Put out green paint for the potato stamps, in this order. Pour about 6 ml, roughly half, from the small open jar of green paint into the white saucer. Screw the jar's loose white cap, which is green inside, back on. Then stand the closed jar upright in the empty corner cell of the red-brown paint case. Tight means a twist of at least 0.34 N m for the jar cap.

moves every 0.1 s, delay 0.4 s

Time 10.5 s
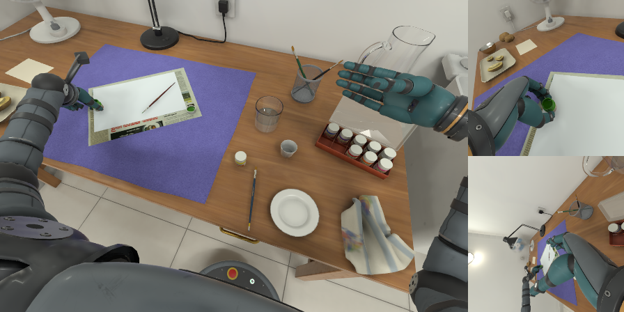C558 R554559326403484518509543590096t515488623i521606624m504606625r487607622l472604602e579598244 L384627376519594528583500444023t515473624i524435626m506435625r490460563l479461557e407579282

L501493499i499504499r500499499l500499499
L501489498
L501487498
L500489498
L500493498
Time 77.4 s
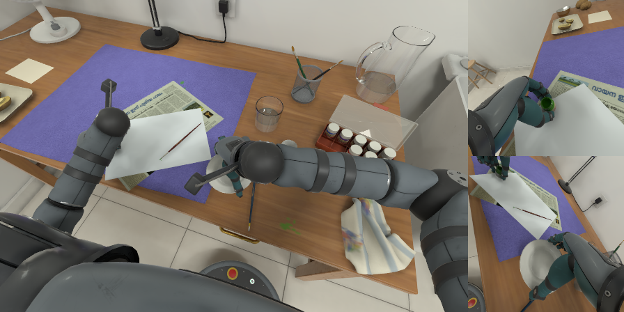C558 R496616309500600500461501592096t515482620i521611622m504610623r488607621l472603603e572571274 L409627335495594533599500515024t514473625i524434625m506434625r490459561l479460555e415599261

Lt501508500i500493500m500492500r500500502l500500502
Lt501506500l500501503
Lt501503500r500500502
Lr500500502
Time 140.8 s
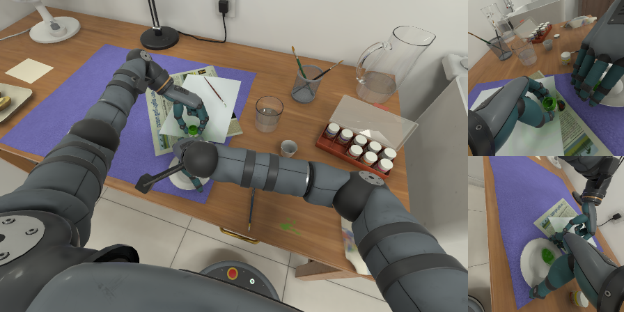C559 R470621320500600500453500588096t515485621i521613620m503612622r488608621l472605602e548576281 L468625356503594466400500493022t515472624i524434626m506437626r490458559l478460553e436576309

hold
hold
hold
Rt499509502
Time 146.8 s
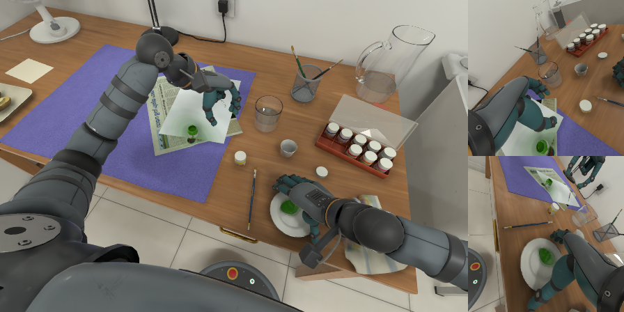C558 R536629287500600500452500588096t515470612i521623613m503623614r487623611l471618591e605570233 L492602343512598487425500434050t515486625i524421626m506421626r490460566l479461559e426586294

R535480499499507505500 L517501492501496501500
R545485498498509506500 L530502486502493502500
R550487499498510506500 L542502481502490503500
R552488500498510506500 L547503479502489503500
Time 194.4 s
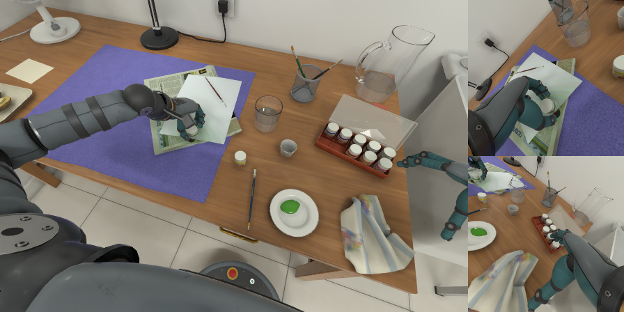C558 R595604288474597497489500599096t515470612i521623613m503623614r487623611l471619591e608547200 L468624348500600499457499410042t515482625i524425625m506425625r490459566l478461559e404568286

hold
L499500499
Lt500495499i500503500m500503500
L499500499500500500500t500494499i500505500m500504500
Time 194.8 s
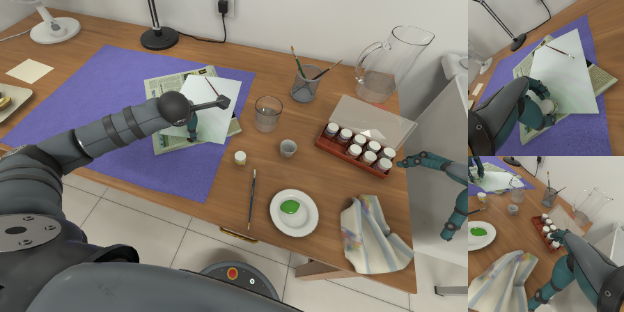C558 R595605288474597497489500599096t515470612i521623613m503623614r487623611l471619591e608547200 L468624349501600499530499405042t515482625i524425625m506425625r490459566l478461559e415580291

Lm500504501
Lt500497500i500505500m500504500
Lt500497500i500504500m500505500
Li500504500m500505500
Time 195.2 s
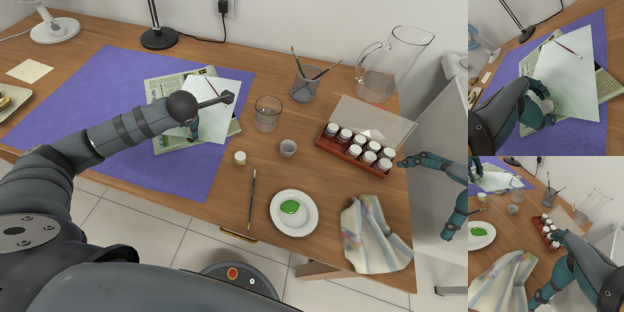C558 R595605287474597497489500599096t515470612i521623613m503623614r487623611l471619591e608547200 L468624349500600500537499407040t515481625i524426625m506426625r490459566l478461559e417581292

Lt499502500i500505500m500505500
Li500505500m500499500
Lt500493499i499501499m500502499
Lt502483497i499503499m500506498r500500498l501500498
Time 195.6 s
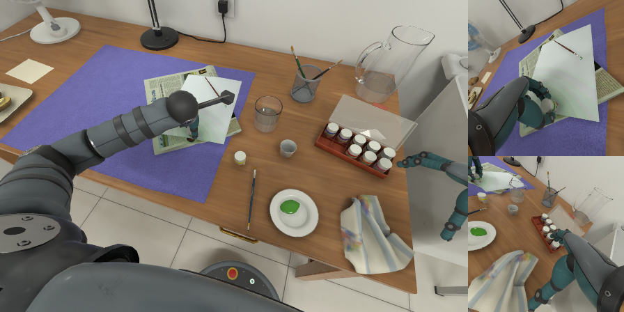C558 R595605287474597497489500599096t515470612i521623613m503623614r487623611l471619591e608547200 L468624349501600500537499407029t516476624i524432625m506431625r490459566l478461559e417581292

Lt502483496r500500497
Li499506498m500508497l501499497
Li499508498m500510497r500500497
Lt500487497r500500497l501500498
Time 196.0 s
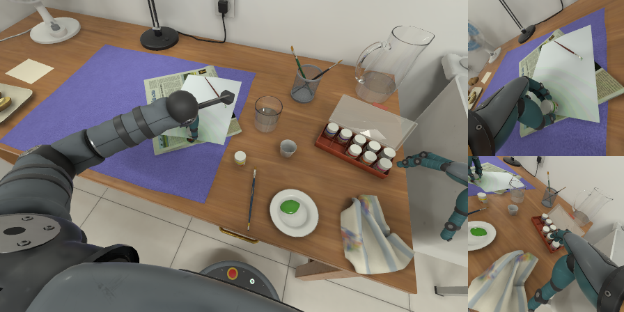C558 R595605287474597497489500599096t515470612i521623613m503623614r487623611l471619591e608547200 L468624349500600500537499407028t515477624i524436625m506433625r490459566l478461559e417581292

Lt500486497i499506499r500500497l500500498
hold
Lm499508497r500500497l500500498
hold
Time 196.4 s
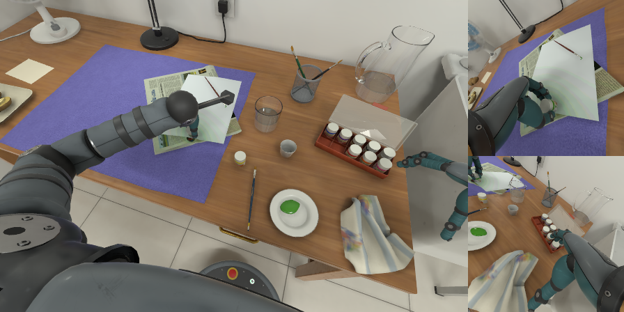C558 R595605287474597497489500599096t515470612i521623613m503623614r487623611l471619591e608547200 L468624349500600500537499407024t516474624i524435625m506433625r490459562l479460556e417581292

Lr500499498l500499498
hold
hold
Lt500485496r499499499l500499499
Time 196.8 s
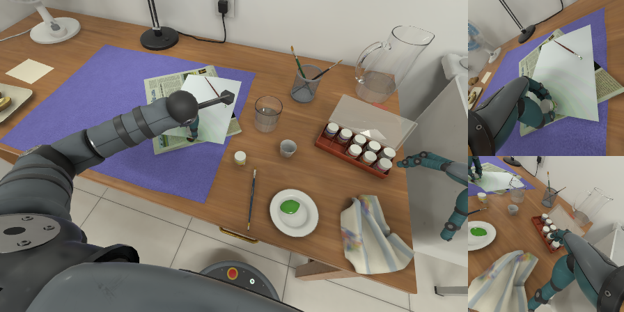C558 R595605287474597497489500599096t515470612i521623613m503623614r487623611l471619591e608547200 L468624349500600500537499407024t516474624i523436625m506434625r490459559l479460554e417581292

L499503500
L499507500
L500508499
L499508498500502500500t500484496m500508497r500499499
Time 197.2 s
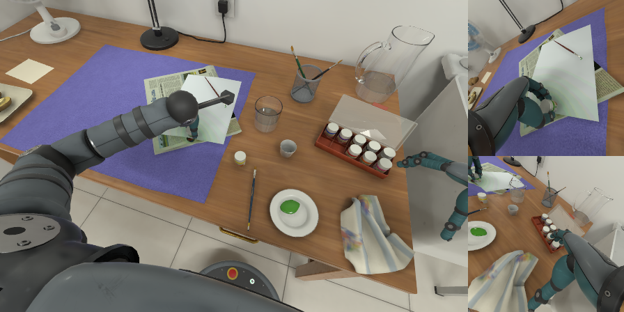C558 R595605287474597497489500599096t515470612i521623613m503623614r487623611l471619591e608547200 L468624349500600500537499407024t516474624i523436625m506434625r490459557l479459552e417581292

L498508499499509500500t501482495i499507498m500510496
L498507499499519500500t501480494i499508497
L498503499500530500500t501481494i499510497m500510497
L498504498500538500500
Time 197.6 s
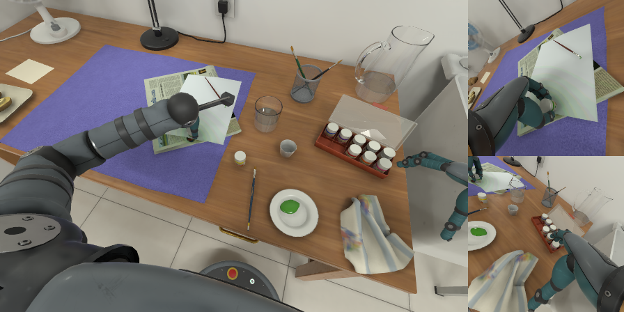C558 R595605287474597497489500599096t515470612i521623613m503623614r487623611l471619591e608547200 L468626349501600500537500407023t515473624i523436625m505434625r490458557l478458551e418582292

L499505498500541500500
L499505498500541500500
L498506498499541499500
L498505499499541499500
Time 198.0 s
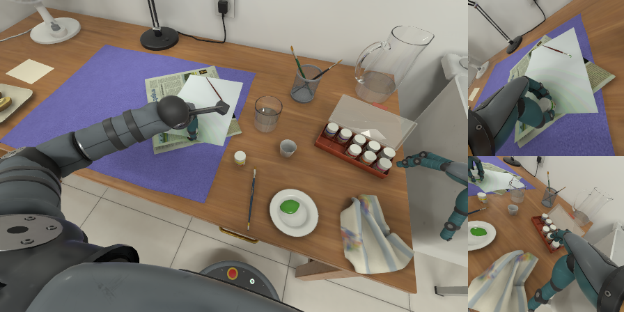C558 R595605288474597497489500599096t515470612i521623613m503623614r487623611l471619591e608548200 L468627349500600500510499401020t516471624i523437625m505436624r490457556l478458551e412578289

L497505499500541500500
L498505499500536499500
L499505499500521499500
hold
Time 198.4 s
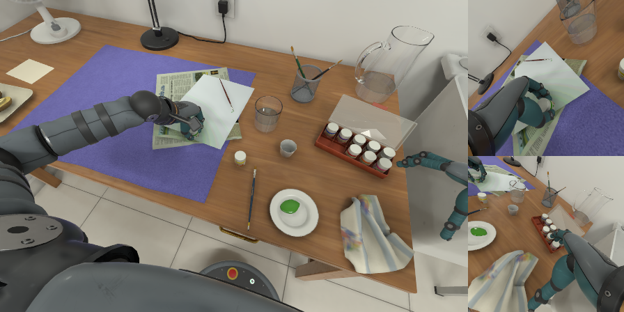C558 R595605288474597497489500599096t515470612i521623613m503623614r487623611l471619591e608548201 L468627349500600499450499413019t518471624i524438625m505436625r490457556l478458551e404569286

hold
hold
hold
hold
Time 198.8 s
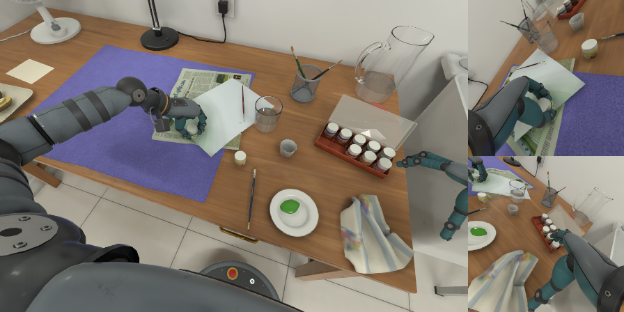C558 R595605288474597497489500599096t515470612i521623613m503623614r487623611l471619591e608548201 L468627349501600500416500446019t518471624i524438625m505436625r490457556l478458551e405568288

hold
hold
hold
Rt502501501m501501500
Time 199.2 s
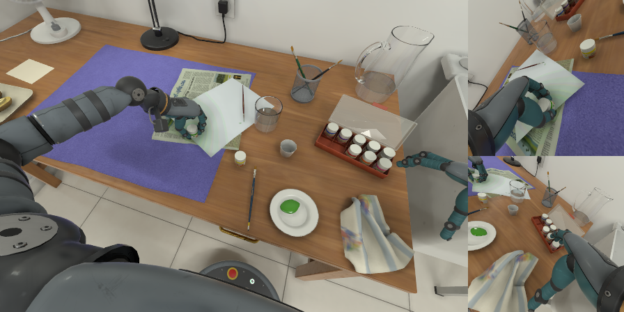C558 R595605288474597497489500599096t515470612i521623613m503623614r487623611l471619591e608548201 L468627349501600500415501447019t518471624i524438625m505436625r490457556l478458551e405568288

Rt523516507i501505497m501504500r500501499
Rt552545504i503511493m500509500r499505498l499501498
Rt561575488i504513490m500521494r497513494l495502498
Rt538592466i504514488m500524489r496515492l492503496
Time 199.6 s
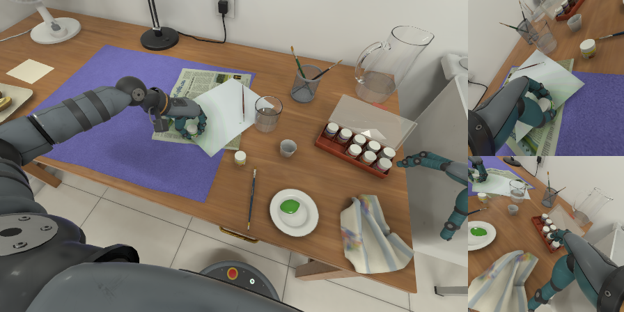C558 R595605288474597497489500599096t515470612i521623613m503623614r487623611l471619591e608548201 L468627349501600500415501447019t518471624i524438625m505436625r490457556l478458551e405568288

Rt494588458i503510491m500516491r497512491l491503496
Rt477557471
Rt482525487i500501500m500502498r499504497
Rt489503502i495485514m500489510r499500501
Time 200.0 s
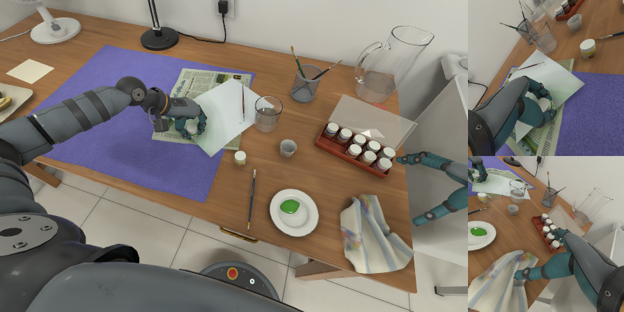C558 R595605288474597497489500599096t569513616i524633606m504636612r486630608l470618591e608548201 L468627349501600500415501447019t518471624i524438625m505436625r490457556l478458551e405568288

Rt492485512i490454529m499446523r501469519l500490507
Rt484471514i492425526m501405500r505419513l506452514
Rt473460506i497427509m502413463r507405472l514425490
Rt470461495m502453450r505437451l514437462
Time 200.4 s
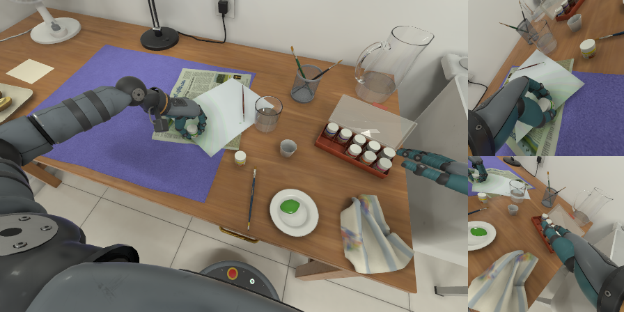C558 R595605288474597497489500599033t565600574i527643597m504652603r483643599l462620590e608548201 L468627349501600500415501447019t518471624i524438625m505436625r490457556l478458551e405568288

Rt479473493i500484497r503480459l515474458
Rt488487496i500497499r501498484l504496478
Rt493495498i500497499r500500494
Rt497498498l500500497
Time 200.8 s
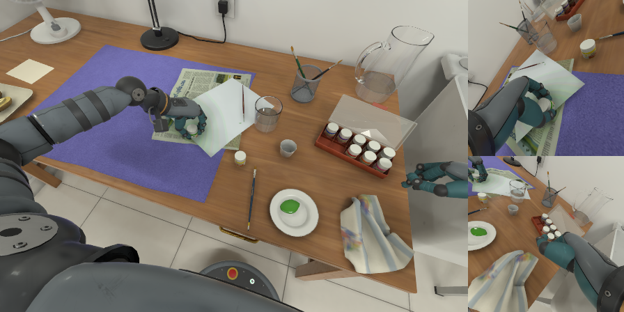C558 R595605288474597497489500599000t545573588i517568629m505556605r488560609l463564603e608548201 L468627349501600500415501447019t518471624i524438625m505436625r490457556l478458551e405568288

L498504498
Rt499500499 L496502499
Rt499500500 L493500500499498501500
L488499501500494501500
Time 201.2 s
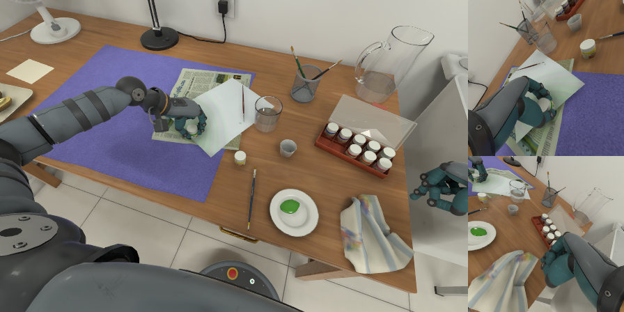C558 R595605288474597497489500599000t523546582i517550625m506544575r490540567l478538561e608548201 L468627349501600500415500447019t518471624i524438625m505436625r490457556l478458551e405568288

L482499503500489500500
R497498500 L478499504500485500500t500481494m501512496
R491495503502499500500 L476500505500482500500t500485496i499507498m501510497
R482492508504498500500 L476500506500481500500t500487497i499506499m500509497
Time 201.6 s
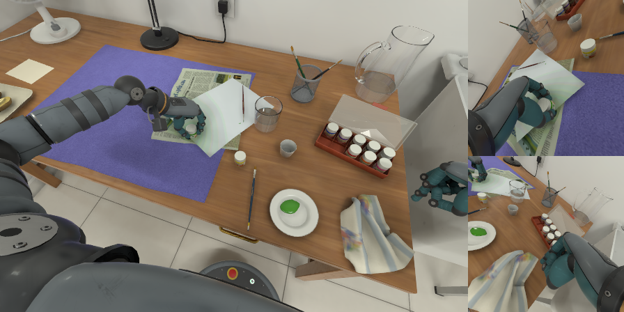C558 R595605288474597497489500599000t521544580i517547624m506544575r490540566l478538559e608548200 L467627349500600499416500446019t518471623i524438625m505435625r490457556l478458551e405568288

R470488513506497500500 L476500506500481500500i498506498
R462484518508496500500 L477500507500482500500t500486496i498507498m500510496
R458481520509495500500 L477501507500482500500
R458481520509495500500 L478501507500481500500
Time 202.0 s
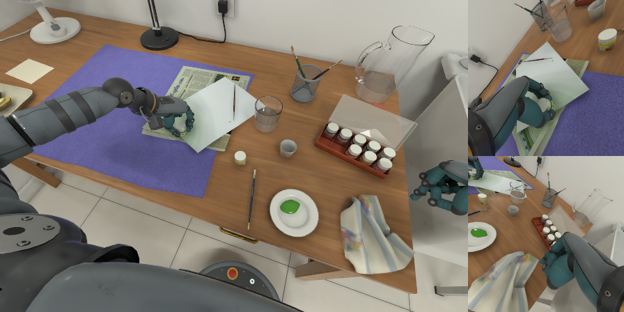C558 R593604288474597498489499599000t521544580i517547624m506544575r490540566l478538559e608547200 L458627351500600499430500429019t516471624i524438625m506435626r490457556l478458551e401564284

R458482519509496500500 L478500508500481500500t501485496
R458483519510496500500 L479500508500481500500t501484496m499511496
R457484520510495500500 L479500508500481500500t501485496m499510496
R457485520509495500500 L479500508500481499500
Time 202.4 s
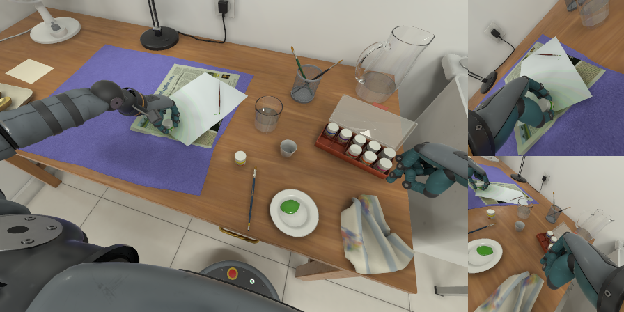C558 R578597296474596507483488598000t521544580i517547624m506544575r490540566l478538559e609549205 L448627355501600499452500412020t515471624i524438625m506435626r490457556l478458551e398561281

R457488519509496500500 L479500508500481499500
R456490519509496500500e495507540 L479500507500482500500
R456492519509496500500e492510541 L480500507500482500500
R456493519509496500500e487513543 L480500508500481500500t501484496
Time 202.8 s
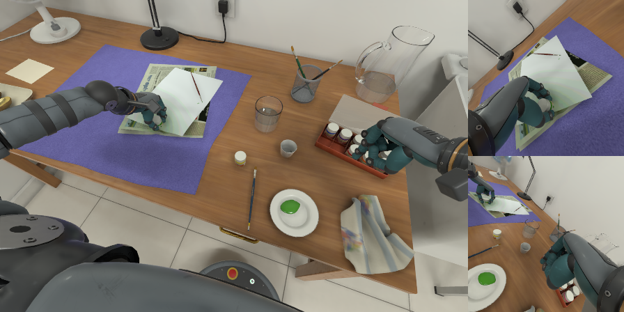C558 R559590306474595519476474594000t521544580i517547624m506544575r490540566l478538559e611552216 L439626358501600499480500402020t515471624i524439625m506435626r490457556l478458551e398560281

R456494518509496500500e483516542 L481500508500481499500i499507498
R456494519509495500500 L480500507501482499500
R455495519509495500500 L479500506501482500500t502482495i499508498m500511496
R455496518509496500500 L481500505500481500500t502479493i498509497m500513495
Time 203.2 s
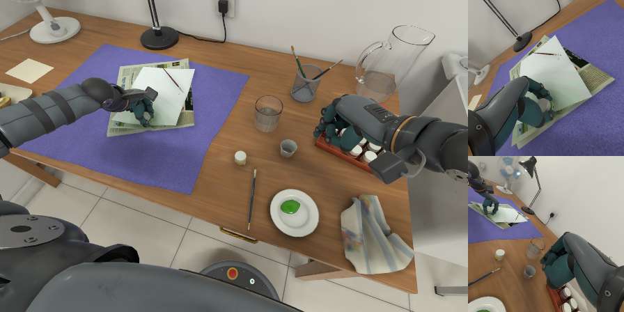C558 R540584316473591530470462588000t521544580i517547624m506544575r490540566l478538559e608556233 L429626362502600500508499400020t515471624i524439625m506435626r490457556l478458551e398560281

R456495518509496500500 L481499505501481500500t502478493i498509497
R457495518509496500500 L481500504501482500500m500513495
R459496517509496500500e469509527 L481500504501482499500t502478493
R465497515507497500500 L481499504501481499500
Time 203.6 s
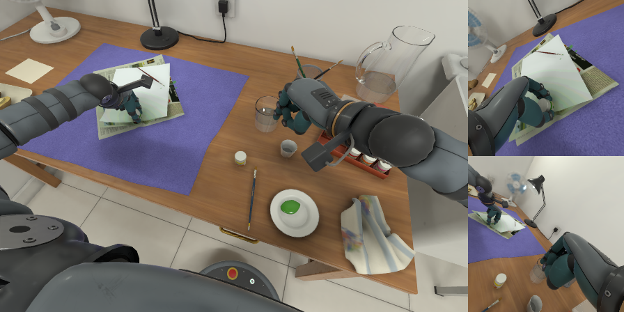C558 R519582325470587539463452580000t521544580i517547624m506544575r490540566l478538559e600563252 L420626366504600501536500407019t515472624i524439625m506435626r490457556l478458551e400563282

R476497510505498500500 L481499504501481500500
R487498505503498500500 L482500504501482500500t502479493
R496499501 L482499503501482500500
R500500499 L482499503501482500500t502478493
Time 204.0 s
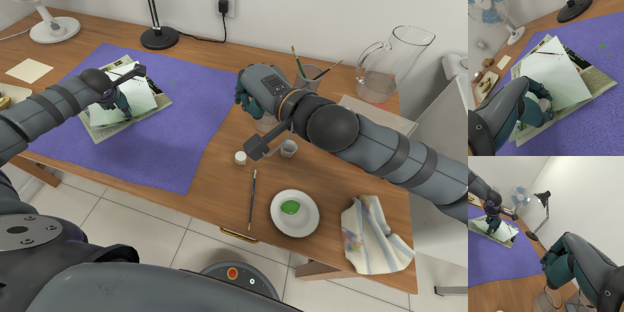C558 R500580334468581548459442570000t521544580i517547624m506544575r490540566l478538559e586568266 L412626368504600503561500421019t515471624i524440625m506435626r490457556l478458551e402565284

L482499504501483500500t502479493
L484499503501485499500t501484496i498506498m500511497
L489500501501489500500t502483495i498507498m500511496
L494500500501493500500t502484496i498506498
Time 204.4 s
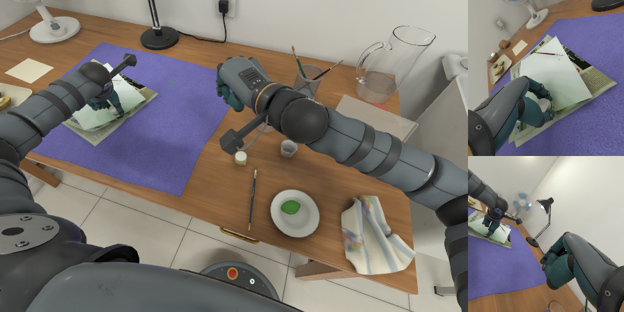C559 R493577342467579552457439567000t521544580i517547624m506544575r490540566l478538559e579567274 L404624377504600505580500441019t515471624i524440625m506435626r490457556l478458551e405566293

Lt502482495i499507498m499512496
Lt502481494i499508497
Lt502483495i499507498m500511496
Lt502480494i498508497m500512495
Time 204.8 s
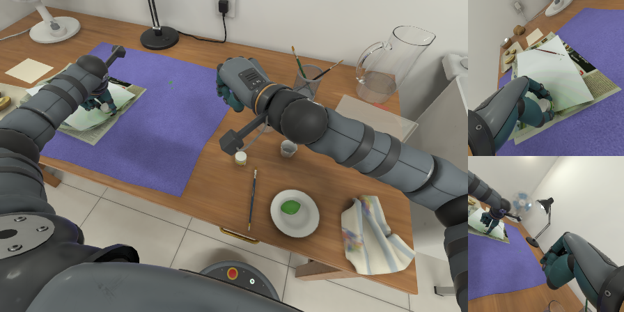C558 R493579337467579551457439566000t521544580i517547624m506544575r490540566l478538559e580570270 L396626373503600507592500461020t514472624i524439625m507435626r490457556l478458551e410570291

Lt502478493i498509497m500513495
Lt502477493m499514495
R502499498
hold
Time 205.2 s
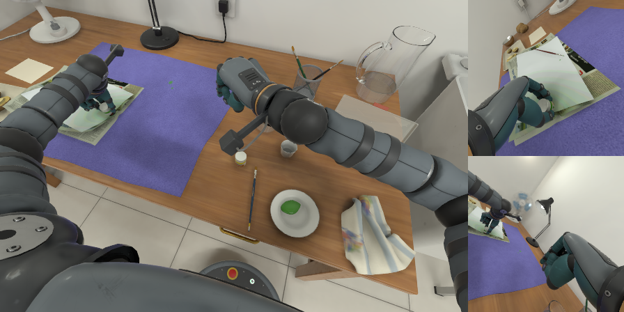C558 R493579337467579551457439566000t521544580i517547624m506544575r490540566l478538559e580570270 L396626373503600508593500464019t515472624i524440625m506435626r490457556l478458551e411570292

hold
hold
hold
hold
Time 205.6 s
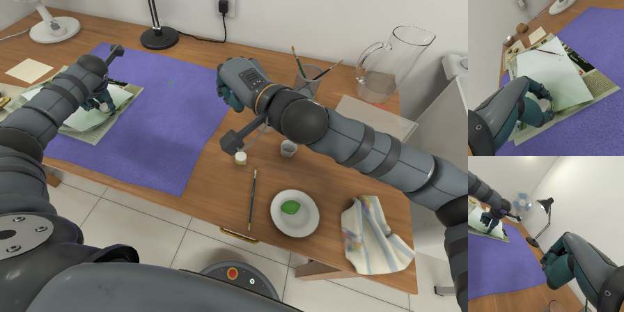C558 R493579337467579551457439566000t521544580i517547624m506544575r490540566l478538559e580570270 L396626373503600508593500464019t515472624i524440625m506436626r490457556l478458551e411570292

hold
hold
L504500497499502500500
L508500495499504501500t502479494i498508497m500513495
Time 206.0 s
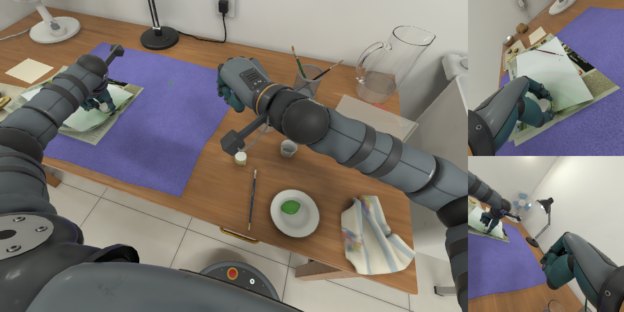C558 R493579337467579551457439566000t521544580i517547624m506544575r490540566l478538559e580570269 L396626373503600508593500463019t515472624i524440625m506436626r490457556l478458551e411570292

L514500493499507501500t502481494m500512495
L518500492499510500500i498507498
L519500491499512500500t501482495
L518500491499513501500t501483495m500511496
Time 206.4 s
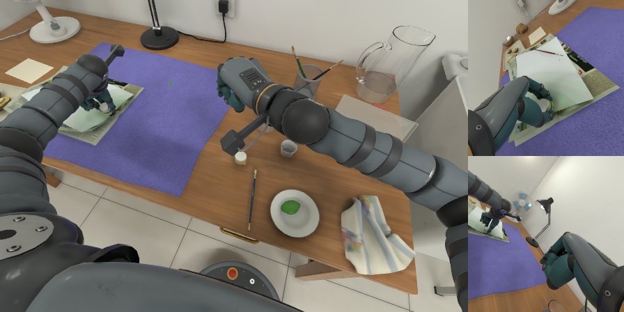C558 R493579337467579551457439566000t521544580i517547624m506544575r490540566l478538559e580570269 L396626373503600507593500462019t515471624i524440625m506435626r490457556l478458551e410570292

L515500492499514501500
L513500493499515500500
L511500493499516500500
L509500493499516500500
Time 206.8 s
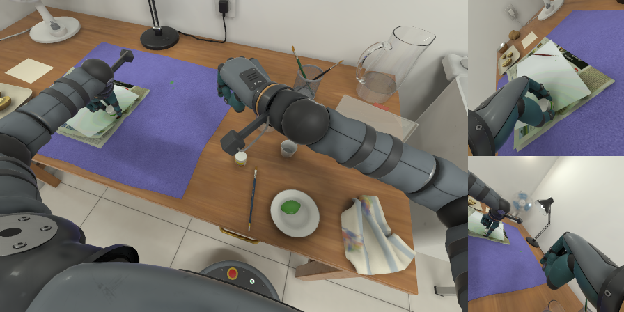C559 R493577342467579552457439567000t521544580i517547624m506544575r490540566l478538559e580567273 L404624376503600505586500449019t516471624i524439625m506435626r490457556l478458551e407567294

L508500494500516500500t500486496i499506498m500510496
L508500494500516501500t500488497i499505498m500509497
L508500493499516501500t500486496i499506498
L508499494499516500500t500484496i499507498m500510496
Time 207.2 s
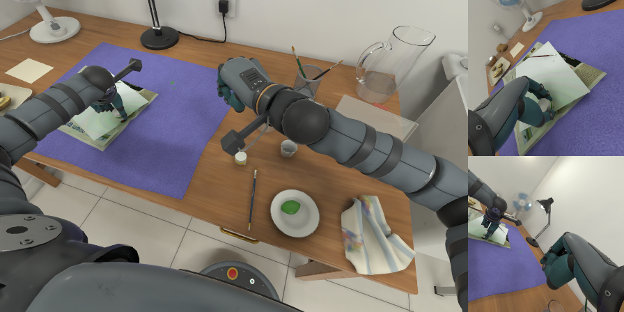C558 R493579337467579551457439566000t521544580i517547624m506544575r490540566l478538559e580570269 L409626367502600503573500431019t516471624i524439626m506435626r490457556l478458551e403567285

L508499494500516500500m500511496
L508499494500516500500t500488497i499505498m501509497
L508499494500517500500
L507499494500516501500
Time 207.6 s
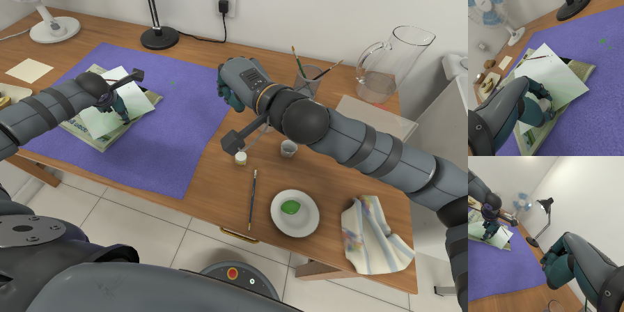C558 R493579337467579551457439566000t521544580i517547624m506544575r490540566l478538559e580570270 L412627365501600501554500416019t516472624i524439625m505435626r490457556l478458551e400563281

L507500493500516501500
L508500493500516500500
L507499494500516500500
L506500494499516500500
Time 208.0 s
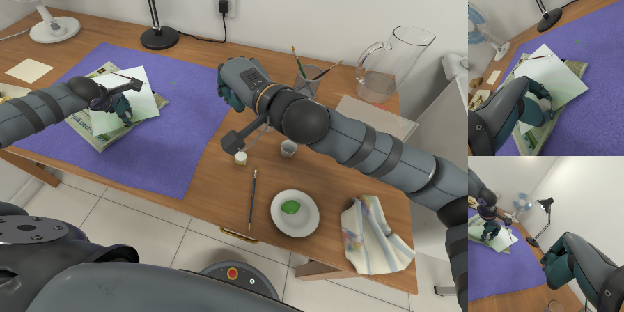C559 R493577342467579552457439567000t521544580i517547624m506544575r490540566l478538559e580567273 L416624368501600500529500404020t516472625i524439625m506435626r490457556l478458551e397556284

L504500494499516500500
L503499495500516500500
L503500495500517500500
L502500495500517500500
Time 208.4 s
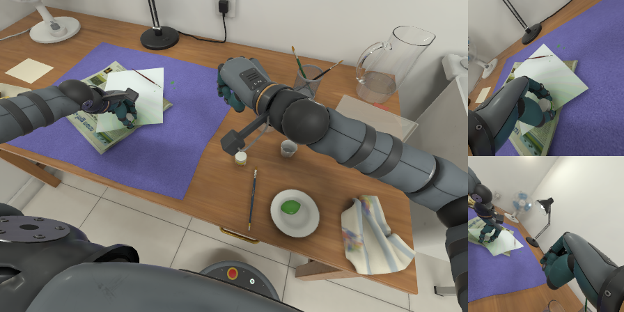C559 R493577342467579552457439567000t521544580i517547624m506544575r490540566l478538559e580567273 L419624366500600500505500400020t516472625i524439625m507435626r490457556l478458551e395553283

L502499495500516500500
L502499495500516500500
L502500495500517500500
L502500495500517500500
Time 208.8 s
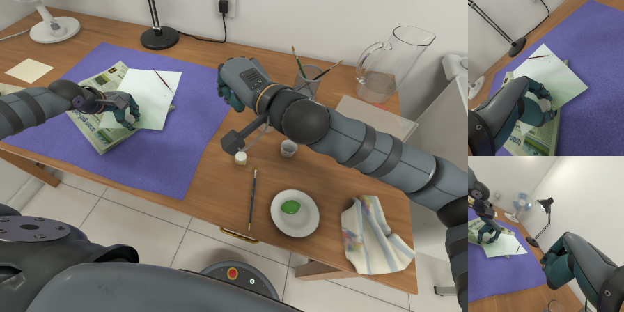C559 R493577342467579552457439567000t521544580i517547624m506544575r490540566l478538559e580567273 L420624364500600499480499402020t516472625i524439625m507435626r490457556l478458551e395551282

L502499495500516500500
L503499495500516500500
L503500495500517500500
L502499495500517499500
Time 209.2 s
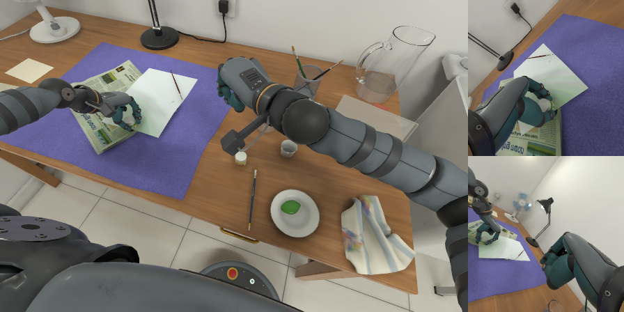C559 R493577342467579552457439567000t521544580i517547624m506544575r490540566l478538559e580567273 L420624363500600499456499410020t516472625i524439625m507435626r490457556l478458551e395552282

L502499495500517499500
L502500495501516500500e505508507
L502500495501516500500
L502499495500516500500
